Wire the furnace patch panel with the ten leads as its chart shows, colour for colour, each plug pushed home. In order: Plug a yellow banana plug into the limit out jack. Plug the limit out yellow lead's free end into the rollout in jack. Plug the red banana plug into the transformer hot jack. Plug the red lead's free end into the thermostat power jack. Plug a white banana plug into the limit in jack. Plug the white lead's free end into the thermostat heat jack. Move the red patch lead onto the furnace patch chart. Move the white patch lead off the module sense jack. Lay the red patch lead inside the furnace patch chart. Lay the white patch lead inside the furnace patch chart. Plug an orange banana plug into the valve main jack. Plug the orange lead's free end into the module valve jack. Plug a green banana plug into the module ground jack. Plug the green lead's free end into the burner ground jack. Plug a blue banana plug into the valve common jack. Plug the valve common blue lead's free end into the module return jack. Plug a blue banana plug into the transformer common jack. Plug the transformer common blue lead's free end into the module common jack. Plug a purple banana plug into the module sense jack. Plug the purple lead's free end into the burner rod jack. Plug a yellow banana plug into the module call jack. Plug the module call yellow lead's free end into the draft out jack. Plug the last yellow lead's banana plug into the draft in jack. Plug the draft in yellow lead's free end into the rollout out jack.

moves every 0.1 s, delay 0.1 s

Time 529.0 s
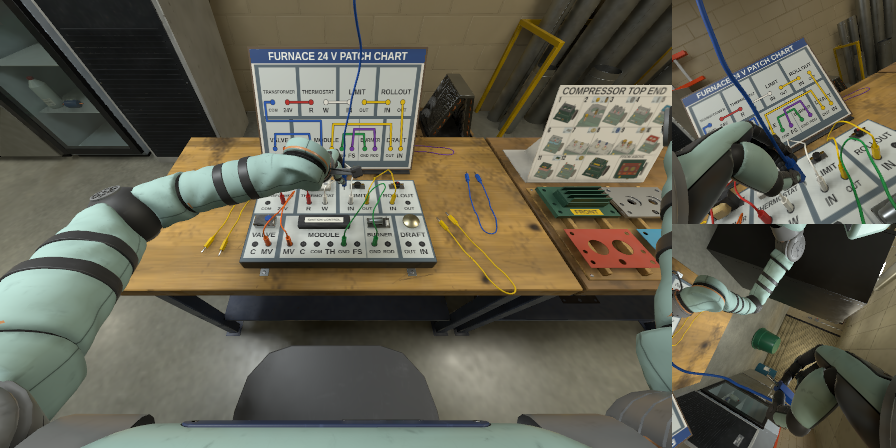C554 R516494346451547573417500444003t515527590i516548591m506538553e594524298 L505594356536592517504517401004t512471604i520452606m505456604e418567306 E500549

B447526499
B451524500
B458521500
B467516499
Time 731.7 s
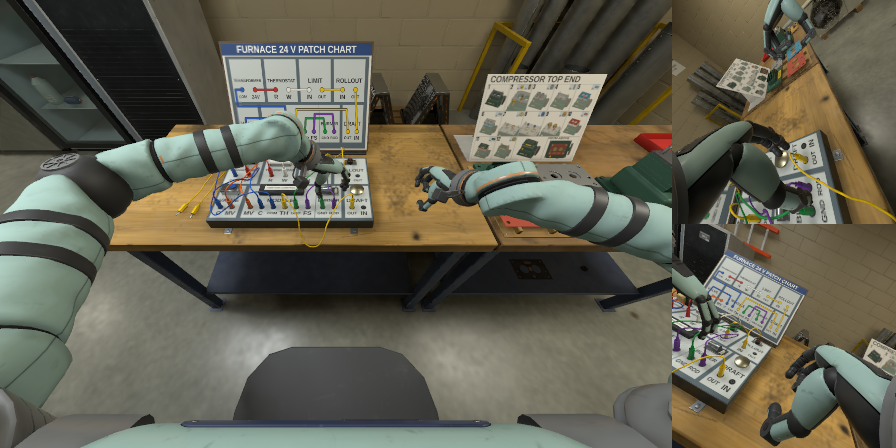C553 R547593341465592518508484598023t513515591i513564592m505537562e624557270 L498601354499600501409500458054t513494604i520428605m505428605e414553308 E500549

R496498499 L490496492500518500500
R496498499 L491496491499518500500
R496499499 L491496491499517500500
R497499499 L490496492499517500500
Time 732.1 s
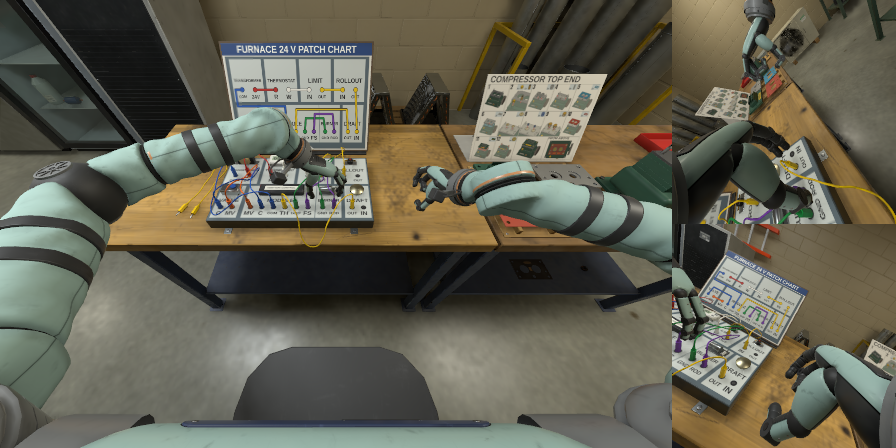C553 R546593341465592518508484598023t513515591i513564592m505537562e624557271 L494600351500600501401500484054t513494604i520428605m505428605e411555307 E500549

R497498499 L490496491499518500500
R497498499 L491496491500518500500
R496499499 L491496491500518500500
R496499499 L490496492499518500500
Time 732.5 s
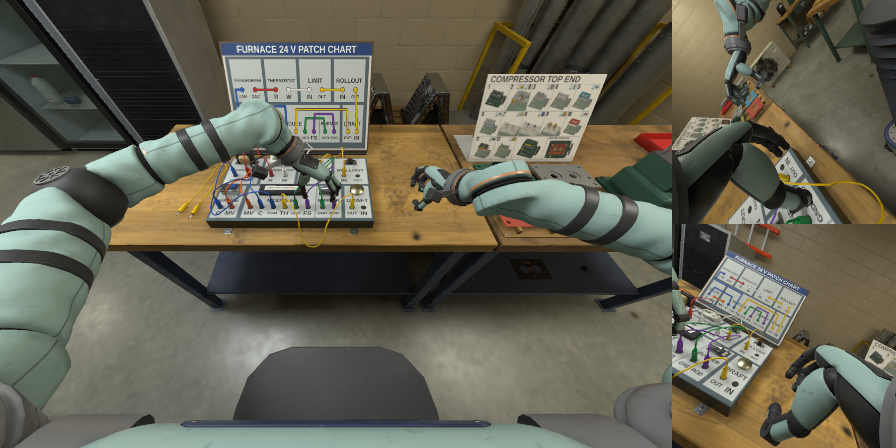C553 R545593341465592518508484598023t513515591i513564592m505537562e623558272 L490599347501600501401500512054t513494604i520428605m505428605e410557306 E500549

R497498499 L490496492499518501500
R497498499 L491496492500517501500
R497499498 L491496491500517500500
R497499498 L491496492499516500500
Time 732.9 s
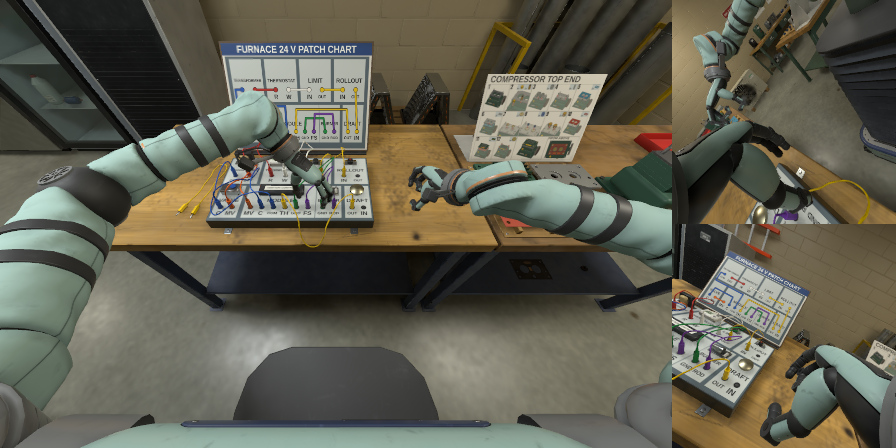C553 R544593341465592518508484598023t513515591i513564592m505537562e622558273 L486597344500600500408500539054t513494604i520428605m505428605e411557307 E500549

R497498499 L492496493500514501500
L495497495500509501500
R498499499 L497498497500505500500
L498499498500503500500
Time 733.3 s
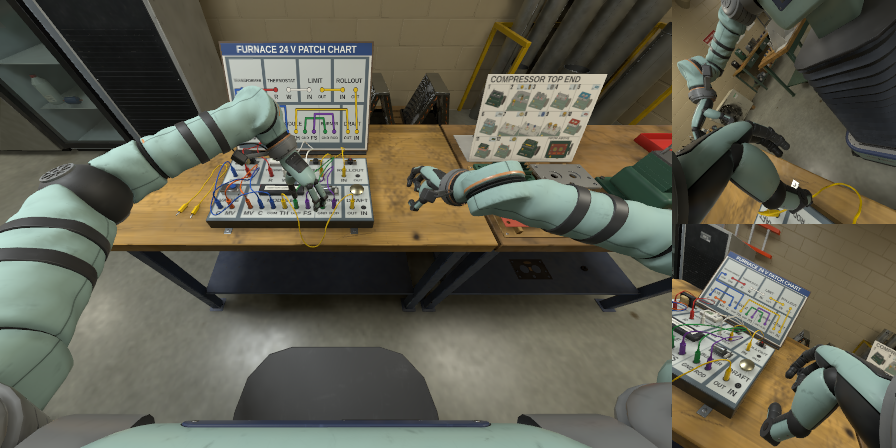C553 R543593341465592518508484598023t513515591i513564592m505537562e622559274 L483596342500600500416500555054t513494604i520428605m505428605e412556307 E500549

L499499498
R500498499
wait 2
Lt500502500i499497500m500504499
Lt500507501i497492501m499518492
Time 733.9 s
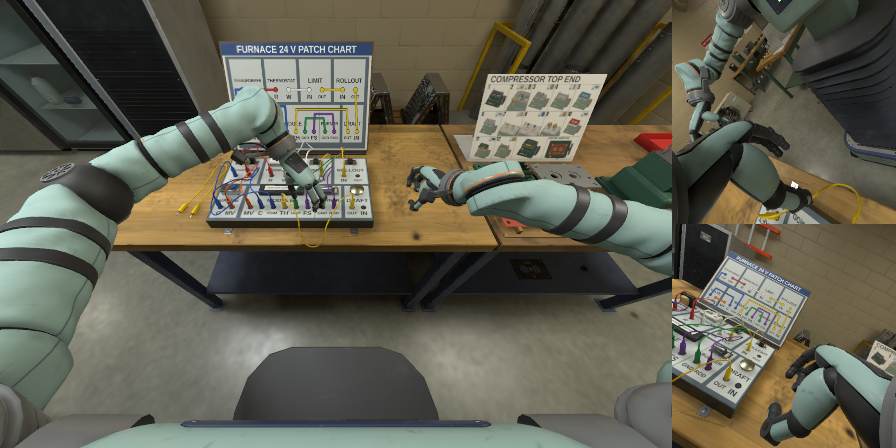C553 R543593341465592518508484598023t513515591i513564592m505537562e621559274 L483597342500600500417500556054t513494604i520428605m505428605e412556307 E500549

Lt500512500i495487500m499530477
Lt500514499i495487498m500530466
Lt500510498i495492498m500518467
Li498497499m500507482
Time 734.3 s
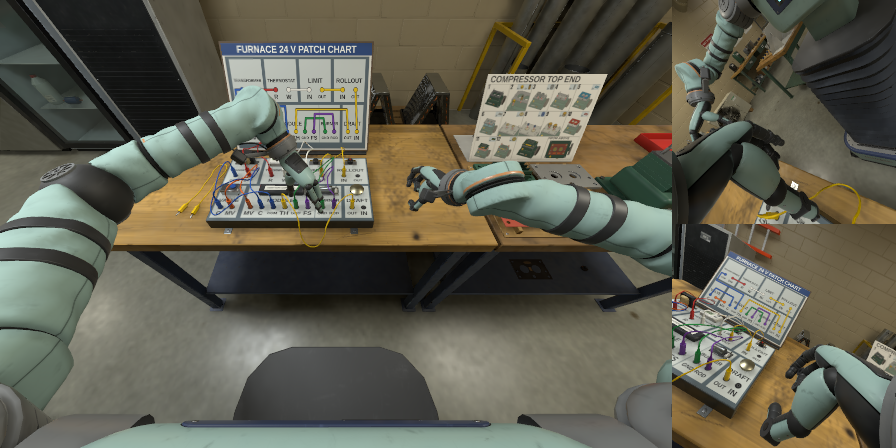C553 R543593341465592518508484598023t513515591i513564592m505537562e622559274 L483597342500600500417500556058t513507604i515414605m504460577e412556307 E500549

Li498498499m501502494
Lm501500496
hold
Lm500500497
hold
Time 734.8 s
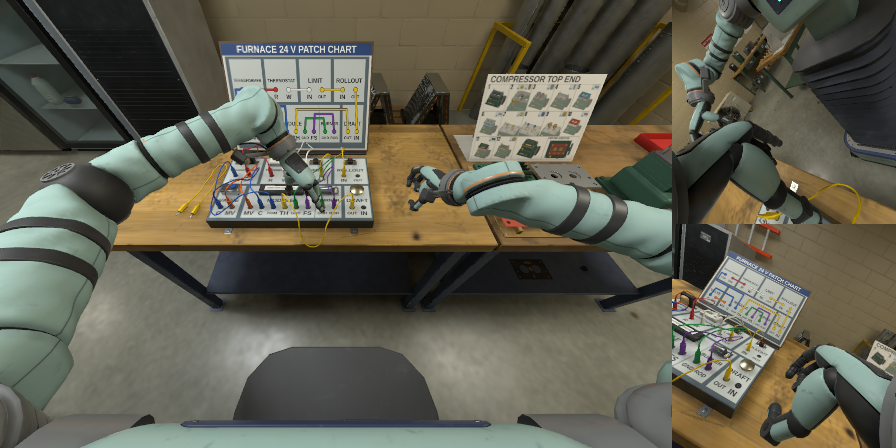C553 R543593341465592518508484598023t513515591i513564592m505537562e622559274 L483597342500600500417500556059t513510603i513413605m505463563e412556307 E500549

Rt501498505i500504506m500500506
Rt501491511i502513512m499503522
Rt501482513i503520512m499524538
Rt501478508i505517507m499544536
Rt499484503i505512501m500548521
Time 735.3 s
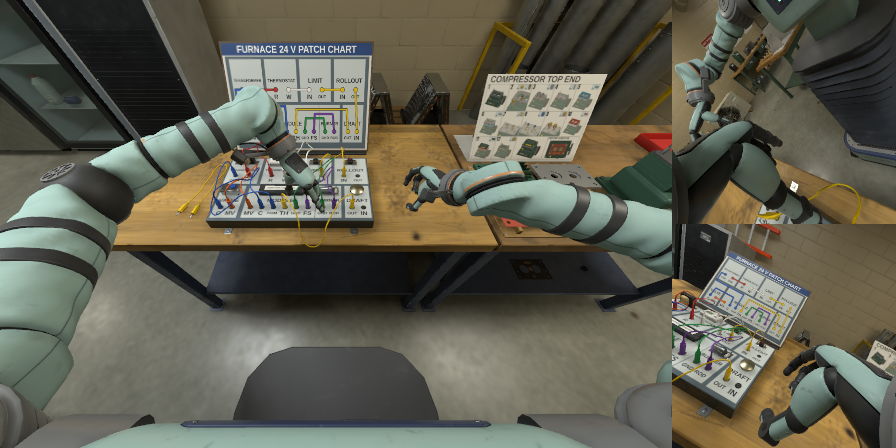C553 R543593341465592518508484598040t514506601i514577603m504540584e622559274 L483597342500600500417500556059t513510603i513413605m505463562e412556307 E500549

Ri504505499m502531505
Rt499497499m501516500
Ri501501500
hold
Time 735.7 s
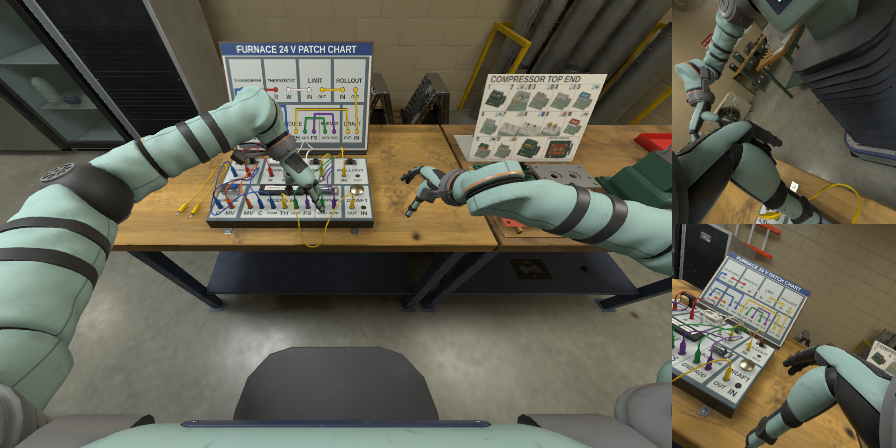C553 R543593341465592518508484598081t513491604i520588604m505586605e622559274 L483597342500600500417500556059t513510603i513413604m505463562e412556307 E500549

hold
Rt499509501i500491501m500495500 Lt500492501i500505501
Rt499515501i500488501m500490500 Lt500488497i500510496
Rt500516501i500488501m500488500 Lt500485491i500512491
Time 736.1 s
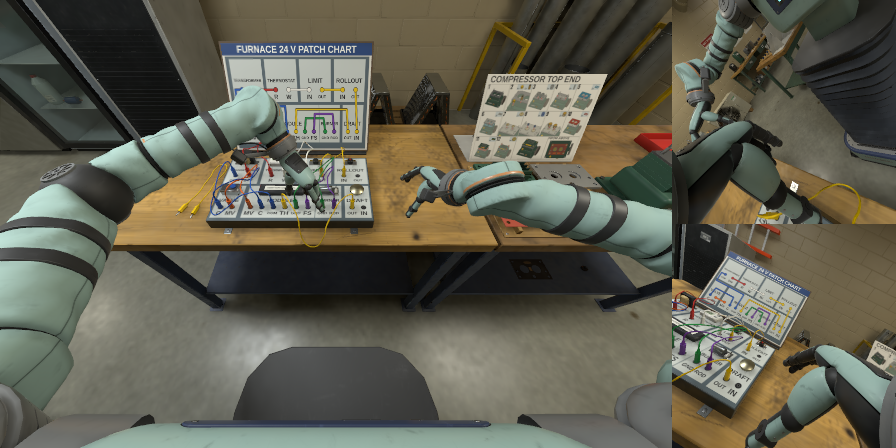C553 R543593341465592518508484598081t513491604i520587605m505588605e622559274 L483597342500600500417500556057t513509603i513414605m505463562e412556307 E500549

Rt500513500i500489500m500488500 Lt500494494i500509489
Rt500512500i500488500m500488500 Lt500496494i500501494
Rt500507500i500489500m500488500 Lt500498498i500499500
Ri500501500m500499500 Lt498498497i500500499
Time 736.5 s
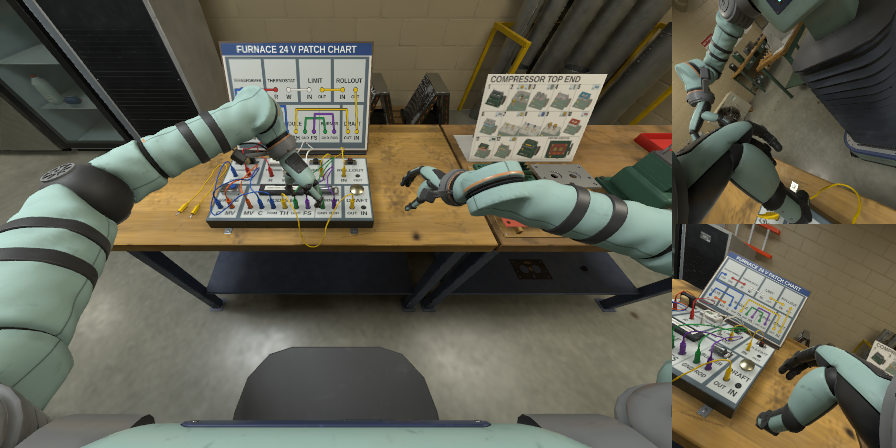C553 R543593341465592518508484598051t513509604i520571606m505574605e622559274 L483597342500600500417500556038t513496597i513427596m505463562e412556307 E500549

Rt500508500i500500499m500499500 Lt499499498
Rt500502500i500497500m501496500 Lt500500499
Rt500502500i500496500m500496500
Rt500498500i500499500m500499500
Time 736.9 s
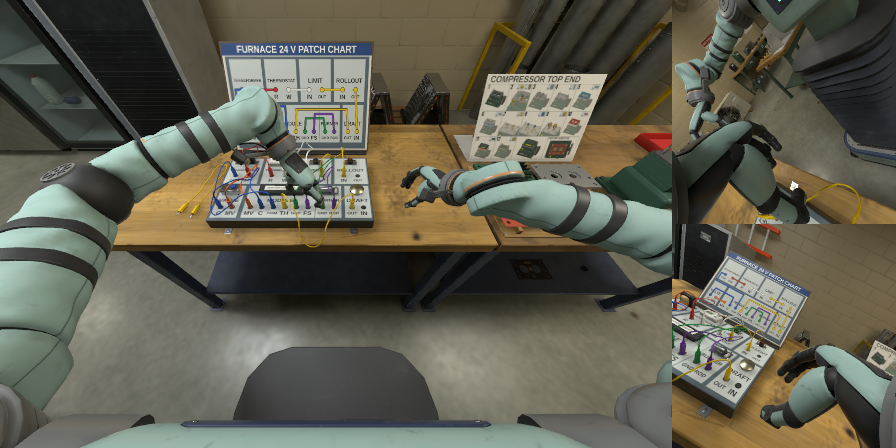C553 R543593341465592518508484598039t513516605i520568605m505569606e622559274 L483597342500600500417500556036t512494594i513427595m505463562e412556307 E500549

Ri500498500m500498500
Rt500499500
hold
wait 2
B501501501
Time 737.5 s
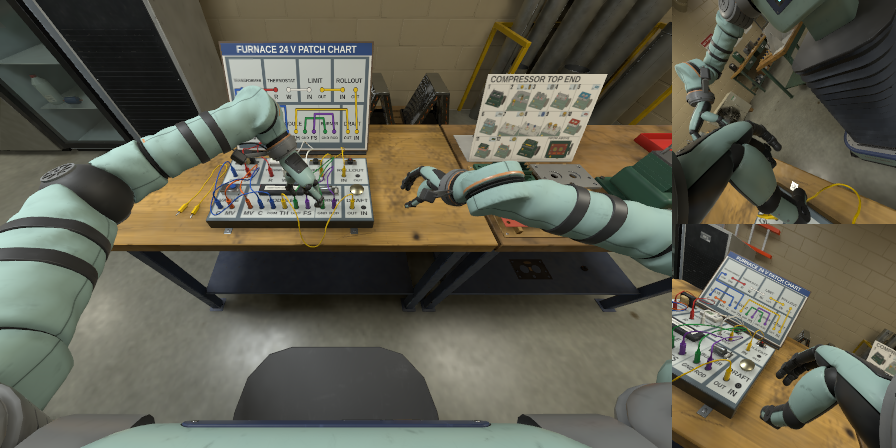C553 R543593341465592518508484598037t513515605i520564605m505564605e622559274 L483597342500600500417500556036t513494594i513427595m505463562e412556307 E500549

B506506505
B513514511
B520521518
B527529524
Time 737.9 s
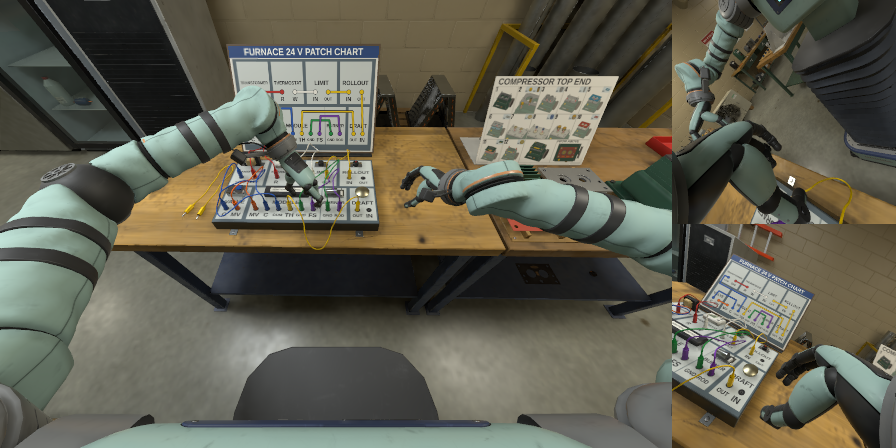C553 R542593342465592519508483598037t513515605i520564605m505564605e621559274 L482596342500600500417499556036t513494594i513427595m505463562e412556309 E500549

B534535530
B538540534
B541544537
B543547538
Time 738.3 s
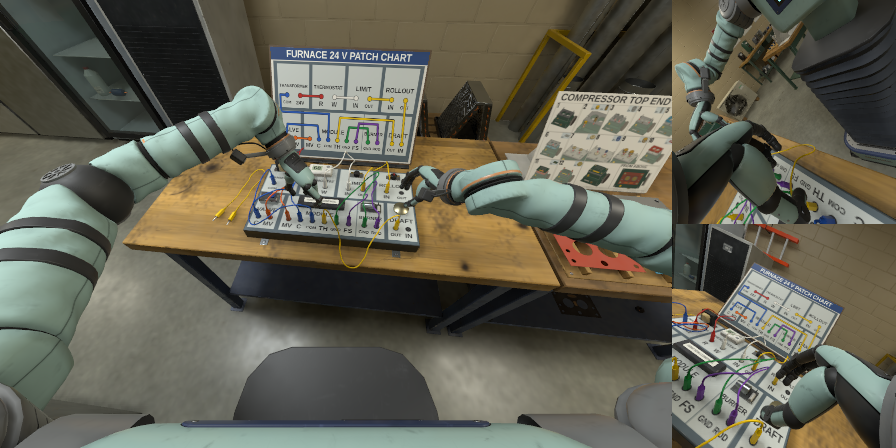C553 R542593342465592518508484598037t513515605i520564605m505564605e624559270 L482597342500600500417500556036t513494594i513427595m505463562e415556306 E500549

B544547539
B543546539
B541545538
B538542535
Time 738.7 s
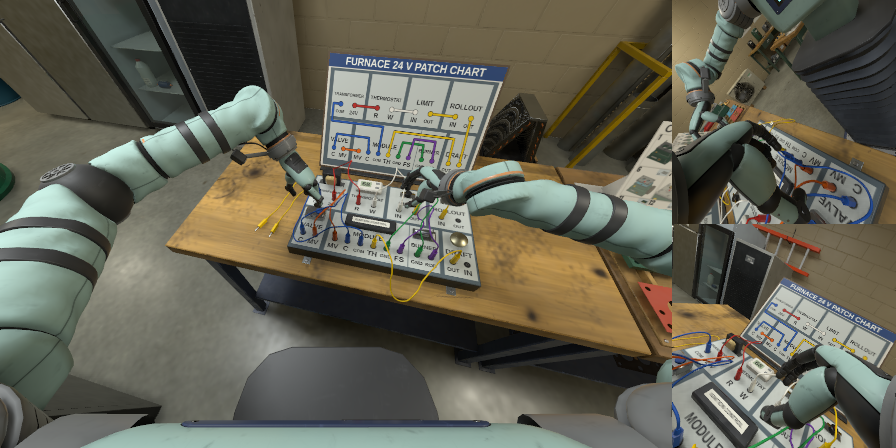C553 R543593341465592518508484598037t513515605i520564605m505564605e625559269 L483597341500600500417500556036t513494594i513427595m505463562e416556305 E500549

B534536530
B529529525
B522523520
B514516513
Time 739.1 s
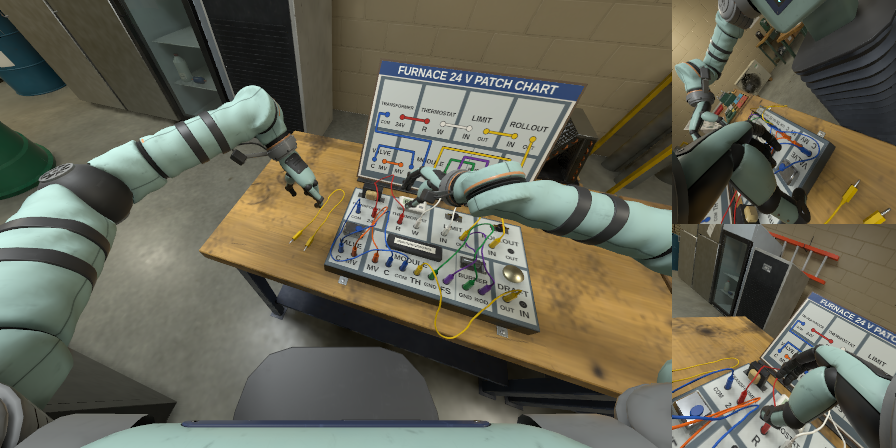C553 R543593341466592518508484598037t513515605i520564605m505564605e625559270 L483597341501600500417500556036t513494594i513427595m505463562e415556305 E500549

B507507506
hold
hold
hold
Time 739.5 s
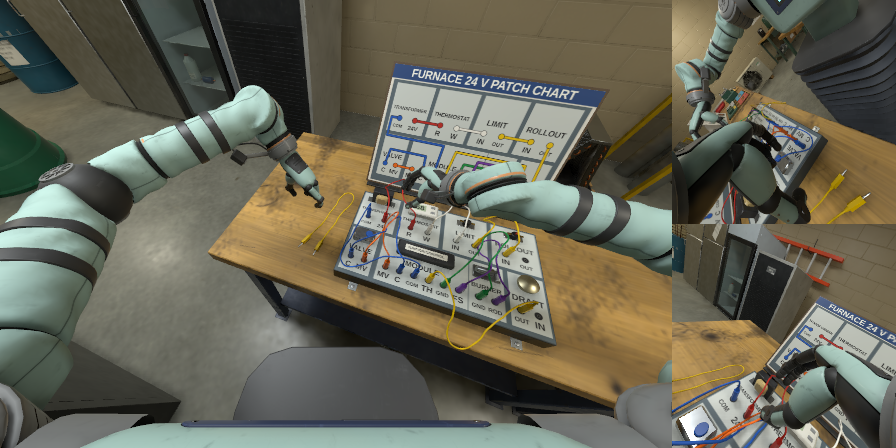C553 R543593341465592518508484598037t513515605i520564605m505564605e622559273 L483596341500600500417500556036t513494594i513427595m505463562e413556307 E500549

hold
hold
hold
hold
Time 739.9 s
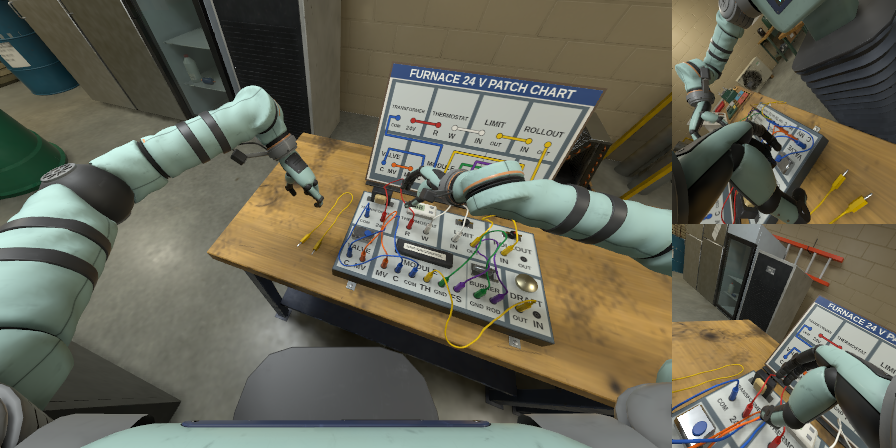C553 R543593341465592518508484598037t513515605i520564605m505564605e622559274 L483597342500600500417500556036t513494594i513427595m505463562e413556307 E500549

hold
hold
L497508500500501500500
L494520501500502500500
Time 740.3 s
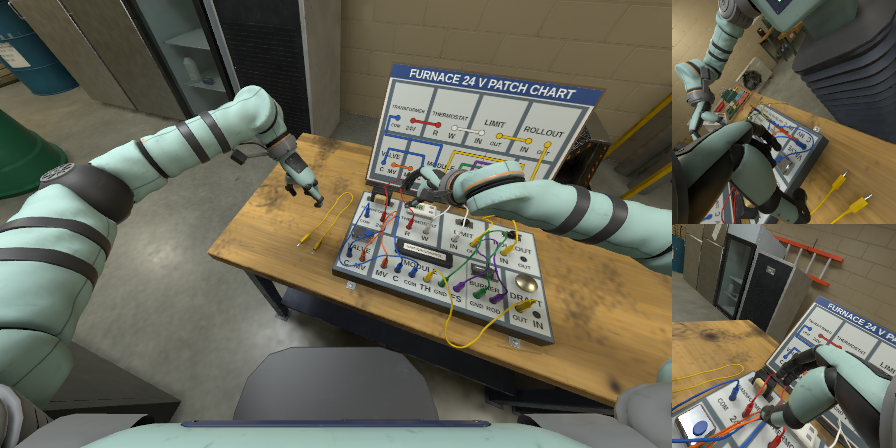C553 R543593341465592518508484598037t513515605i520564605m505564605e621559274 L482597342500600500417500556036t513494594i513427595m505463562e412556308 E500549

L491532502500502500500
L489540503500503500500
L488543503501504500500
L489543503501504500500
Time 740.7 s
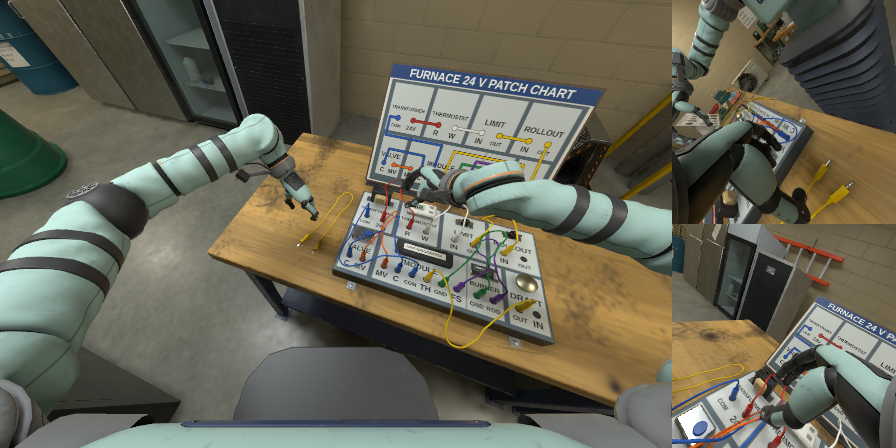C553 R543593341465592518508484598037t513515605i520564605m505564605e622559274 L479613343500600499420501560036t513494594i513427595m505463562e413564306 E500549

L489542503501503500500
L489540503501503500500
L492535502
L495529501501501501500
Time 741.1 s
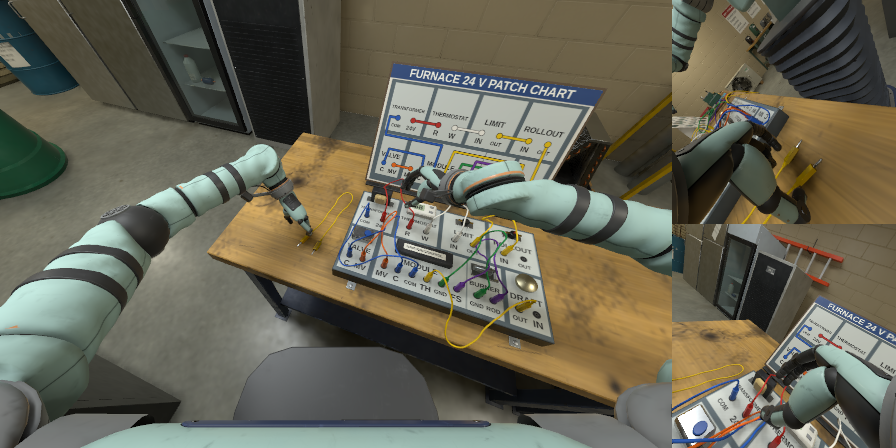C553 R543593341465592518508484598037t513515605i520564605m505564605e622559274 L474632345501600500423501564036t513494594i513427595m505463562e417574304 E500549

L497522500
L498516499
L499511498
L500507499t500498498i500503497
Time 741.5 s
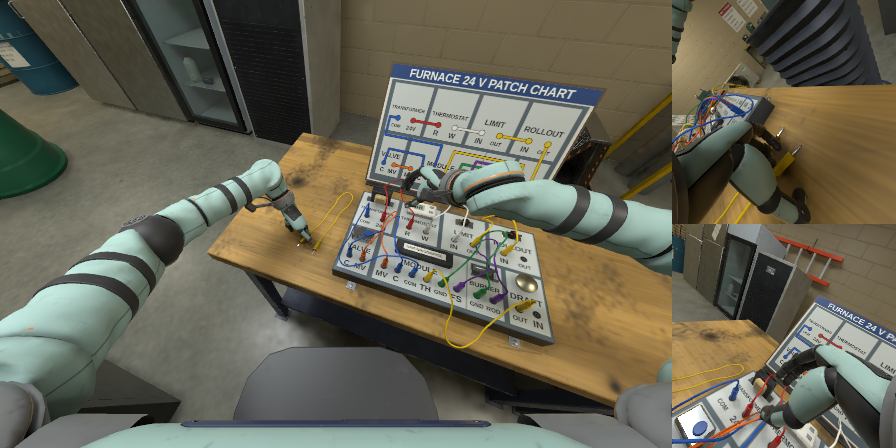C553 R543593341465592518508484598037t513515605i520564605m505564605e621559274 L473642346500600500423500564036t513494594i513427595m505463562e421579303 E500549

L500504499500500500500t500499500i500501500
L500503499t500496500i500504500m500500499
Lt500497497i500504498m500500501
L499501499t500496497
